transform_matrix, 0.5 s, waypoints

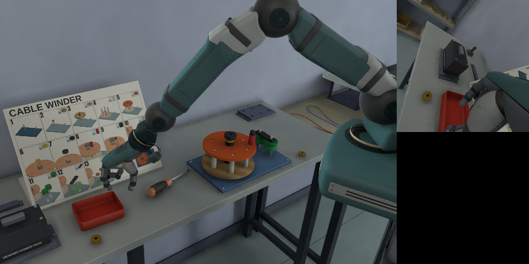R 615 325 149, 1 -3 -100, 86 52 -1, 25, tips 15 19 124, 15 74 126, 7 43 75. Base. Camera 41 937 787, 42 -76 -49, -86 -50 3
matrix: -0.517 0.856 0.006 0.615 0.855 0.517 -0.027 0.325 -0.026 -0.009 -1.000 0.149; gripper: 0.025; thumb: 0.015 0.019 0.124; index: 0.015 0.074 0.126; middle: 0.007 0.043 0.075
base: 0.000 0.000 0.000

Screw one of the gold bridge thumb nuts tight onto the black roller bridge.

matrix: -0.553 0.833 0.000 0.638 0.833 0.553 -0.001 0.399 -0.001 0.000 -1.000 0.061; thumb: 0.015 0.019 0.125; middle: 0.006 0.043 0.075
